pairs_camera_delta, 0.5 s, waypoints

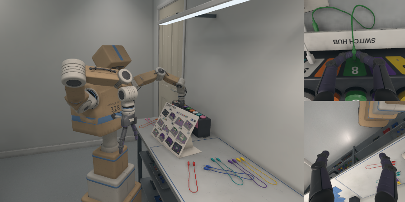R -105 196 953, 0 97 25, 39 -23 89, 126, tips 0 -74 146, 0 74 147. L 260 129 1861, 0 97 25, -29 -24 93, 4, tips 0 10 144, 0 -10 145. Base. Camera 699, 0 -97 -25

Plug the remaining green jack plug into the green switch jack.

R: position x=-1 y=+0 z=+0 index index_x=+0 index_y=+0 index_z=+0 | L: position x=+11 y=-1 z=+3 grip=-4 thumb thumb_x=+0 thumb_y=-30 thumb_z=-19 index index_x=+0 index_y=+43 index_z=-32 | base forward=+0 left=+0 turn_left=+0.0
